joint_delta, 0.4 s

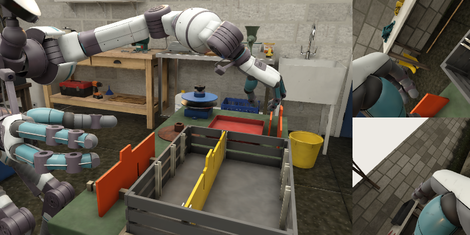R joints 58 33 0 125 2 -54 113, 815 -348 1072, 89 46 0, 46 -88 13, 119, tips 21 -14 152, 30 130 154, 6 130 155. L joints 148 32 -114 78 63 -73 47, 974 271 976, 1 45 -89, -100 -7 -5, 28, tips 21 -34 153, 34 -82 155, 9 -82 155. Torso joints 276. Base. Camera 1080 -640 1232, -40 85 -33, 90 43 1

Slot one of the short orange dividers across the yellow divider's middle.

R500500500500499500500500t500500500i500500500 L491541494440505557417501t500500500i500500500m500500500
